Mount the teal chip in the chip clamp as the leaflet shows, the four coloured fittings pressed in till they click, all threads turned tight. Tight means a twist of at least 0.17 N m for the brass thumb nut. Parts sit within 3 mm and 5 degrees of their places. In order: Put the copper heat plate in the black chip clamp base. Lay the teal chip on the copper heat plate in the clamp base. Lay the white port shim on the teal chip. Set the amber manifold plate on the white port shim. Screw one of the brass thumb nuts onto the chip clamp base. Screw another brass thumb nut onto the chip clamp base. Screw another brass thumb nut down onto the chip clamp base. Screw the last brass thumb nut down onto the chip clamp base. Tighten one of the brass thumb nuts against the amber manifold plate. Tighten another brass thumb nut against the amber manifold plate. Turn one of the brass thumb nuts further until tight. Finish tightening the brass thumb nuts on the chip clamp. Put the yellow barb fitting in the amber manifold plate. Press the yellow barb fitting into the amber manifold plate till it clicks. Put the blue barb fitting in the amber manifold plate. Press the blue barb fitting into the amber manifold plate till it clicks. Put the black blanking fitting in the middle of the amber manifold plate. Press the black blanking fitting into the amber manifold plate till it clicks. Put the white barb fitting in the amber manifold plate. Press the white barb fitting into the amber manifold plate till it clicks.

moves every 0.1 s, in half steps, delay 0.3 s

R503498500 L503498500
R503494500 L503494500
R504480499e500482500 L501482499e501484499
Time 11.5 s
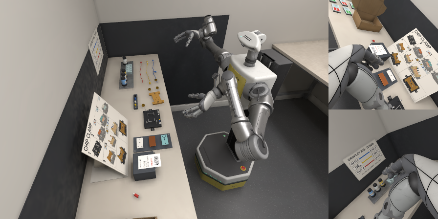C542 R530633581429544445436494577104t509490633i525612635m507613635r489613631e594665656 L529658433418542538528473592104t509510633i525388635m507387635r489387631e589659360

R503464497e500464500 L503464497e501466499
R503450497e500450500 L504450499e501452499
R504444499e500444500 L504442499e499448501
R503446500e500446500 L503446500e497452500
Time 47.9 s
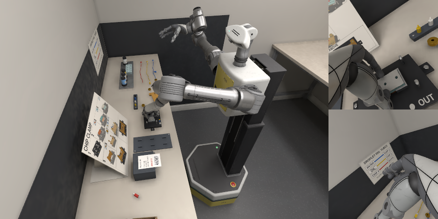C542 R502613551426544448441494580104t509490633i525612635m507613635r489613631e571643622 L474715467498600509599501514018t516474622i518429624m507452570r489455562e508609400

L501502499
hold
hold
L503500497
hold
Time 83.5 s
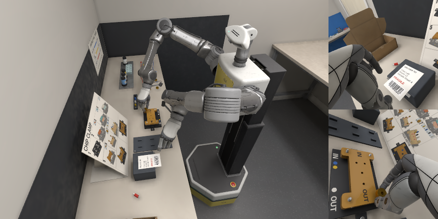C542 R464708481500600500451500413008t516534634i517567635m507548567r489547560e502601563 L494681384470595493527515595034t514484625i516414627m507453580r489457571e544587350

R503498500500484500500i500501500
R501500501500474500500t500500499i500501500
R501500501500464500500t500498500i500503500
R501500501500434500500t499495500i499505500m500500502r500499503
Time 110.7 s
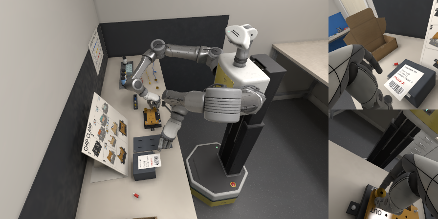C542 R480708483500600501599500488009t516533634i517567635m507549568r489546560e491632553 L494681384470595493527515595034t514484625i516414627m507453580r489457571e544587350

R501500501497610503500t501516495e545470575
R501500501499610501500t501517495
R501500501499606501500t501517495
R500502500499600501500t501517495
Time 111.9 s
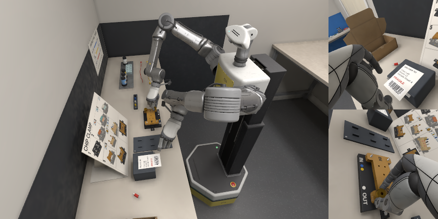C542 R480708483500600499455500411009t516532634i517566635m507549567r489546560e505593560 L494681384470595493527515595034t514484625i516414627m507453580r489457571e543587350

R503500500t500502499i500497499
R503500500500496500500t500499500i500500499
R504500499500488500500t500499500i500501500
R504500502500480500500i500501500e500568571
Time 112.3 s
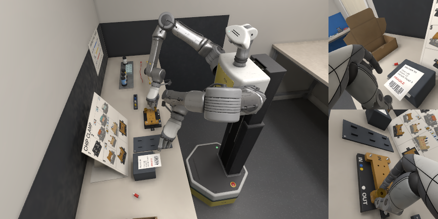C542 R480708483500600500454500411009t516532634i517566635m507549567r489546560e505591558 L494681384470595493527515595034t514484625i516414627m507453580r489457571e544587350

R504498502500472500500t500499500i500501500
R504498502500458500500t500497500i500503500
R503498503500436500500t499496500i499506500m500499505r500498504
R500498503500416500500t500498500m500499504r500497507
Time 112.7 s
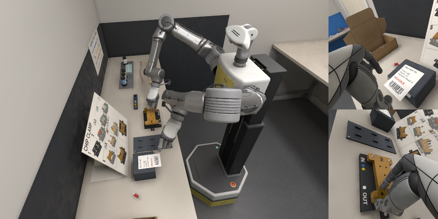C542 R480708482500600500461500408012t515530634i517568635m507549567r489546560e505598565 L494681384470595493527515595034t514484625i516414627m507453580r489457571e544587350

R501498501497398500500i500503500m500499508r500497507
R503498497497390500500m500500505r500499506
R503500494499386499500m499501504r500500504
R503498494501384499500m499500502r500501503
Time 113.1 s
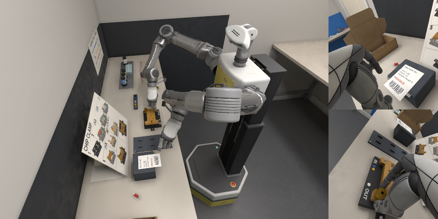C542 R480708483500600502503502400018t515527634i516573635m507548571r489544564e505621579 L494681384470595493527515595034t514484625i516414627m507453580r489457571e544587350

R503498497501384499500m500500502
R503498497501384501500m500500502r500500501
R503500497501384501500m500500502
R503500497504384502500m500500502
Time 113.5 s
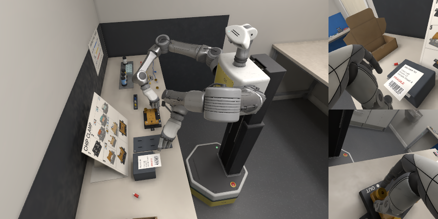C542 R480708483500600499574500433018t515527634i517574635m507548576r489543570e497633569 L494681384470595493527515595034t514484625i516414627m507453580r489457571e544587350

R501498499504384502500e474480396
R501498499504382504500m500500502
R501498499503384503500
R501500499503384503500e494462429
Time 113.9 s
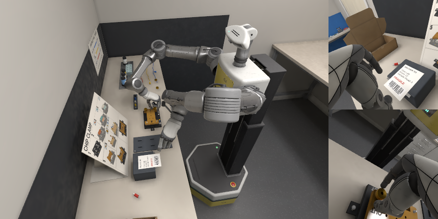C542 R480708483501600498600499508017t515527634i517574635m507547579r489543571e490634550 L494681384470595493527515595034t514484625i516414627m507453580r489457571e544587350

R501498499503384503500e501438436
R500496500503384503500
R501496501501384504500e508442468
R501498501501384504500
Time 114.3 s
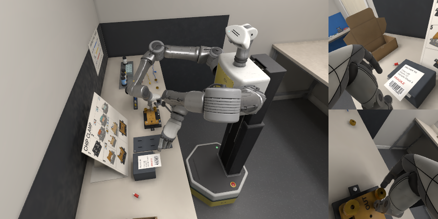C542 R480708483501600498561500579017t515527634i517574635m507547580r489543571e488628536 L494681384470595493527515595034t514484625i516414627m507453580r489457571e544587350

R501498501500384503500
R501498501501384501500
R503498503501384501500e513468543
R503496503500386500500
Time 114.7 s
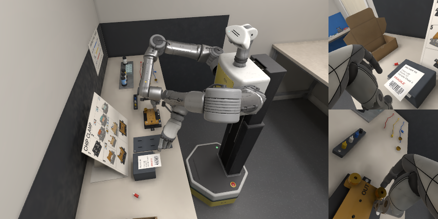C542 R480708483500600499483501599017t515527634i517574635m507547580r489543571e489615530 L494681383470595493527515595034t514484625i516414627m507453580r489457571e544587350

R501496501499386501500
R500498503499386501500
R503498503499384501500e536474598
R503498503500386500500
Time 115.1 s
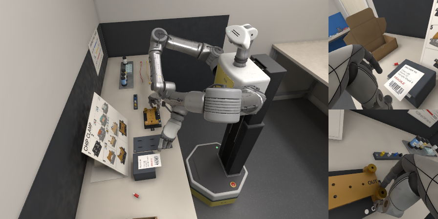C542 R480708483501600500416500554017t515527634i517574635m507547580r489543571e492608538 L494681383470595493527515595034t514484625i516414627m507453580r489457571e544587350

R503498503497400500500
R501498501497420500500e531478551
R501498501497452500500
R500496500497480500500
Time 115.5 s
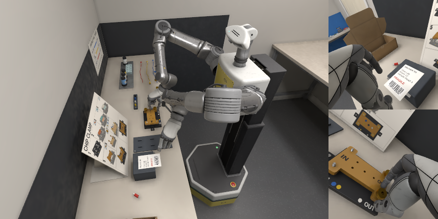C542 R480708483500600501403500475017t515527634i517574635m507547580r489543571e498602556 L494681384470595493527515595034t514484625i516414627m507453580r489457571e544587350

hold
hold
hold
hold
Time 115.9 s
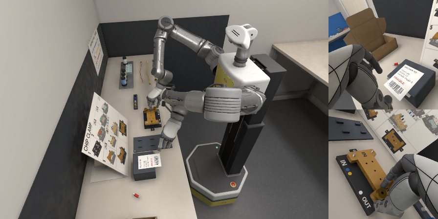C542 R480708483499600500420500440017t515527634i517574635m507547580r489543571e503599563 L494681384470595493527515595034t514484625i516414627m507453580r489457571e544587350

hold
R501500501
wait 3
R504498502501502499500t500502500i499498500
Rt501504500i500495500
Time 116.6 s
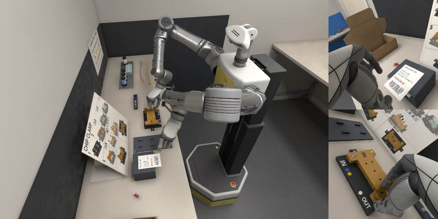C542 R480708483500600500420499440017t515527634i517574635m507547580r489543571e503599563 L494681384470595493527515595034t514484625i516414627m507453580r489457571e544587350

R503498500500506500500t501504500
R500500500500510500500t500504500i500495500
R503500500500520500500t500503500i500495500
R503498500500534500500t500503500
R503498500500558500500t500502499i501496499m500500499
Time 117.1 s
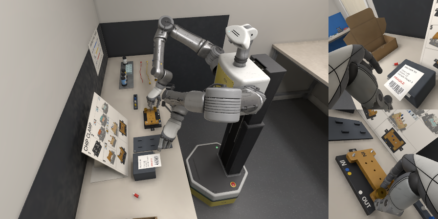C542 R480708483500600500419500442012t515531634i517570635m507547580r489543571e503599563 L494681384470595493527515595034t514484625i516414627m507453580r489457571e544587350

R503500500500578500500t501509498i502490497m500500497r500500498e467522444
R503500500501594501500t501515495i502484494m500500496r500500497
R503500500501604501500t501515495i502483494r500500497
R503500500501610501500t501517495i502483494m500500497r500500497e466530408
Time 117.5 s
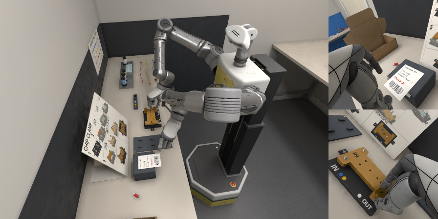C542 R480708483501600500407500464009t516532634i517568636m507547580r489543571e500602560 L494681384470595493527515595034t514484625i516414627m507453580r489457571e544587350

R503498500503610500500t502516495m500500497r500500497
R503498500503610500500t502517495m500500497r500500497
R503498500501610499500t502517495m500500497r500501497
R503498500500610500500t502517495m500500497r500501497
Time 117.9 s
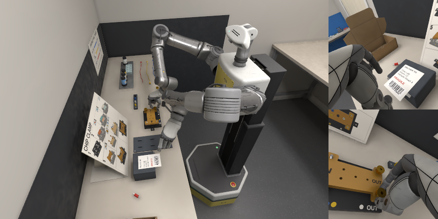C542 R480708483500600499406501534008t516533634i517566635m507548576r489543568e493607544 L494681384470595493527515595034t514484625i516414627m507453580r489457571e543587350

R503498500500608500500t502516495m500500497r500501497
R503498500500608500500t502516495m500500497r500501497e491536478
R501498501500610500500t501516495m500500497e495518483
R501498501500610500500t501516495m500501497r500501499
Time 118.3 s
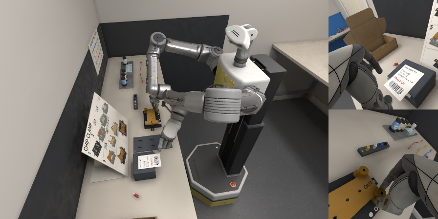C542 R480708483500600500457500590008t516533634i517566635m507548572r489544564e489616533 L494681384470595493527515595034t514484625i516414627m507453580r489457571e544587350

R501498501500608500500t501516495r500502499
R501498501499608499500t501516495e497536532
R501498501497608500500t501516495
R501498501499608501500t501516495
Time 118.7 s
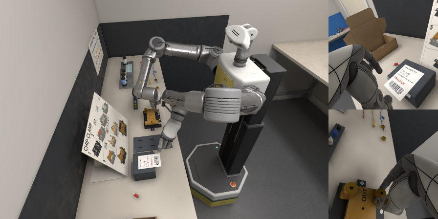C542 R480708483500600500525500597008t516534634i517567635m507548569r489545561e488621531 L494681384470595493527515595034t514484625i516414627m507453580r489457571e544587350

R501498501500608500500t501516495
R500498503500608500500t501516495
R500498503499608501500t501516495
R503498503497610503500t501516495
